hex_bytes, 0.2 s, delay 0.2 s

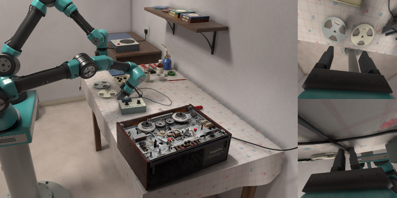R -173 803 1562, -64 77 -9, 14 0 -99, 15. L -295 638 1717, 0 100 0, 39 0 -92, 70. Camera 825, 1 46 89, 100 -2 0

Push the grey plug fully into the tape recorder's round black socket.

7A6801794800800800FEC8007FF800800800800418
